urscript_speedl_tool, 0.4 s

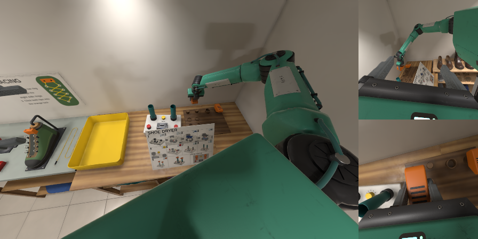R 113 632 691, -2 94 35, 100 -1 7, 41. L -352 196 166, 93 11 36, 30 37 -88, 110. Base. Head -27 52. Camera 858, 0 79 61, 100 0 0

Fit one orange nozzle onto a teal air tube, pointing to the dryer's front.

speedl(in_tool([-0.017, -0.216, -0.104, -0.02, 0.01, 0.07]), a=5) # right
rq_move(173) # right
speedl(in_tool([-0.001, 0.000, -0.001, 0.00, 0.00, 0.00]), a=5) # left
rq_move(0) # left
set_base([0.000, 0.000, 0.000])
set_head([0.00, 0.00])
